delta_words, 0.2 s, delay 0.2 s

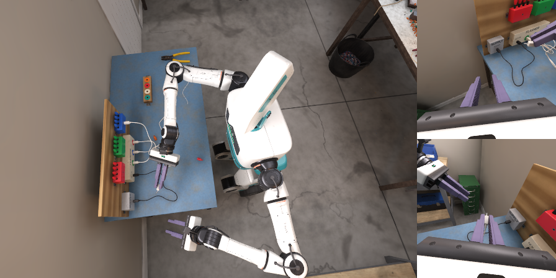R -249 1010 145, -25 51 -83, -96 0 29, 12. L -192 1054 -36, -75 64 15, 19 0 98, 34. Base. Camera 1949, -1 94 35, 100 2 0

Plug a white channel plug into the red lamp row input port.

R left 27 up 14 away 16 tipnear 2 cw 18 tipleft 1 close 12 L right 0 B500500500
